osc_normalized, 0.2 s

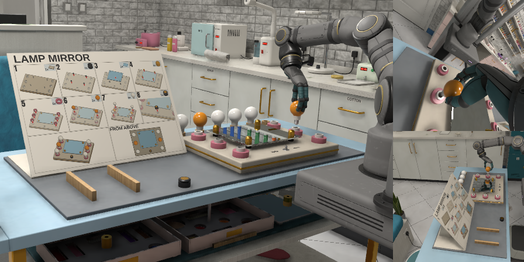R 459 -99 967, 0 1 -100, -90 44 1, 37, tips 13 13 105, 20 62 106, 6 62 106. Base. Camera -549 951 1234, 80 -55 -24, -56 -83 4

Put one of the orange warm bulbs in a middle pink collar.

[0.000, 0.000, -0.032, -0.013, 0.004, 0.002, 0.46, 0.000, 0.000, 0.000, 0.000, 0.000, 0.000, 0.000, 0.000, 0.000, 0.000, 0.000, 0.000]
